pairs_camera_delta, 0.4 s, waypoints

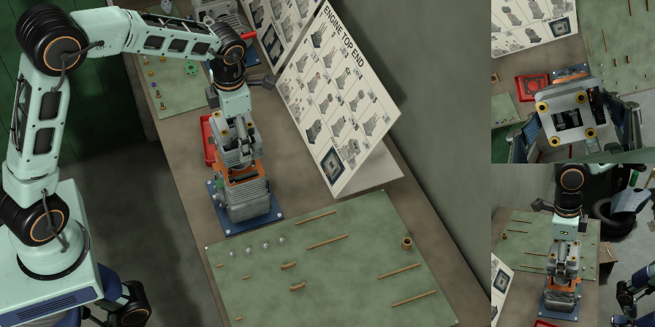R -21 -61 1564, 7 59 80, 32 75 -58, 113. Base. Camera 1469, -7 -60 -80

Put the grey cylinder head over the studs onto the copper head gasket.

position x=+0 y=+10 z=+13 rotation rx=+0.1 ry=+0.0 rz=+0.0 grip=-9
